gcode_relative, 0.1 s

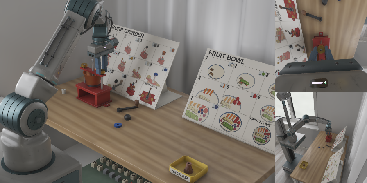R 599 268 158, 0 0 -100, -100 -7 0, 25. Camera -546 -1069 858, 65 64 -41, 70 -71 1

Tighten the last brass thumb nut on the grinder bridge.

G91 G1 X0.0 Y-0.1 Z0.0 A0.1 B0.0 C-12.8 S17.0
